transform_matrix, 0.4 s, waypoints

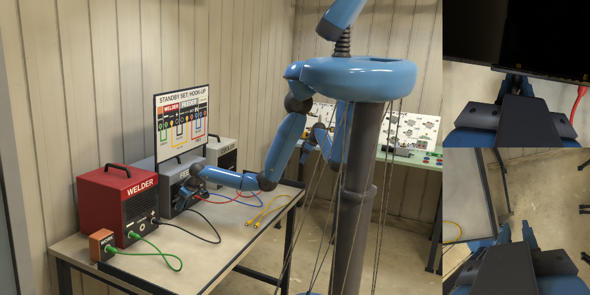R 406 -399 982, 33 9 -94, 26 -97 0, 26. L 540 437 901, 39 10 -92, 25 -97 0, 20. Base. Camera -762 1525 1713, 66 -69 -29, -71 -70 3
right matrix: 0.906 0.260 0.335 0.406 0.244 -0.966 0.090 -0.399 0.346 0.000 -0.938 0.982; gripper: 0.026
left matrix: 0.888 0.246 0.389 0.540 0.225 -0.969 0.100 0.437 0.402 -0.001 -0.916 0.901; gripper: 0.020
base: 0.000 0.000 0.000

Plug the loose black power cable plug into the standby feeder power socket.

right matrix: 0.906 0.260 0.333 0.408 0.244 -0.966 0.089 -0.399 0.345 0.000 -0.939 0.982
left matrix: 0.885 0.247 0.395 0.560 0.224 -0.969 0.102 0.441 0.408 -0.002 -0.913 0.902; gripper: 0.000
base: 0.000 0.000 0.001
